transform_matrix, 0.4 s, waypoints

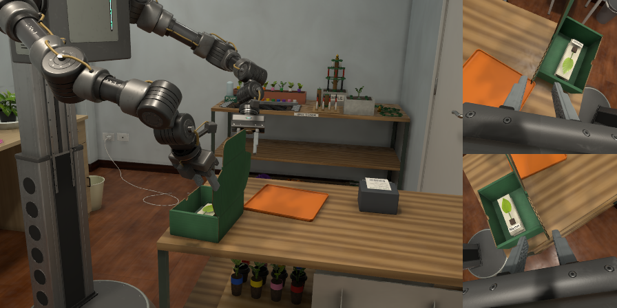R 633 -165 957, 6 60 -80, 99 -13 -2, 42. L 588 177 957, 21 -56 -80, -92 -38 2, 42. Base. Camera 1174 -1114 1350, -43 86 -28, 89 45 2
right matrix: 0.114 0.991 0.063 0.633 0.791 -0.129 0.598 -0.165 0.601 -0.018 -0.799 0.957; gripper: 0.042
left matrix: 0.314 -0.925 0.214 0.588 -0.738 -0.380 -0.558 0.177 0.597 0.017 -0.802 0.957; gripper: 0.042
base: 0.000 0.000 0.000

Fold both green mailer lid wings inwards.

right matrix: 0.128 0.990 0.058 0.637 0.794 -0.137 0.592 -0.152 0.594 -0.030 -0.804 0.938
left matrix: 0.323 -0.925 0.201 0.595 -0.738 -0.379 -0.558 0.161 0.592 0.032 -0.805 0.936
